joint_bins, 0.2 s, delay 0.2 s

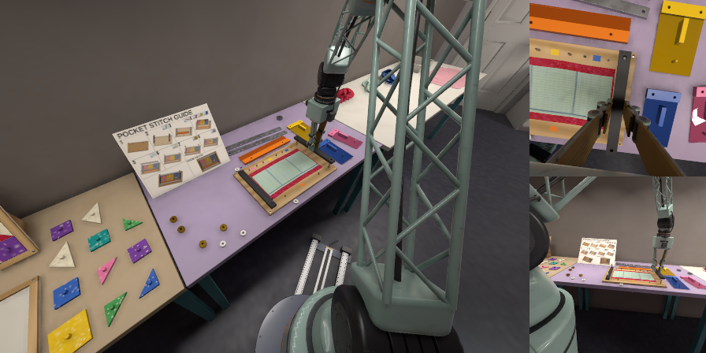R joints 17 40 104 0 36 -42, 760 -231 86, 0 0 -100, 42 -91 0, 27. Torso joints 37. Base. Head -13 48. Camera 57 192 705, 66 -15 -74, -23 -97 0

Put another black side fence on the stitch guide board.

128 129 128 128 127 128 1 128 128 128 128 128 128
